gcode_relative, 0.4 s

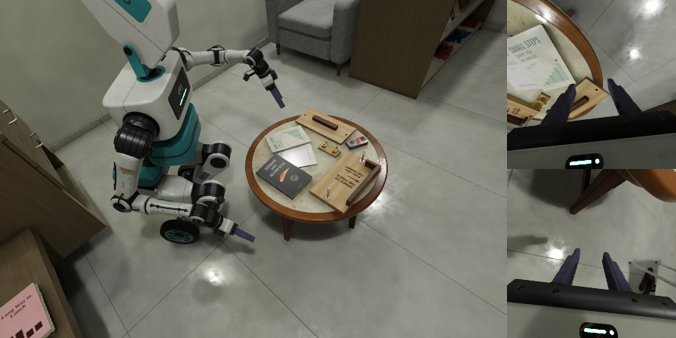R 334 -323 322, 57 0 -82, 71 -49 50, 50. L 491 300 542, 38 -4 -92, -16 98 -10, 70. Base. Camera 539 -796 1364, -15 62 -77, 99 6 -14

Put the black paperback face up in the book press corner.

T2 G91 G1 X18.4 Y-84.3 Z-23.5 A0.3 B-0.8 C-6.9 S70.5
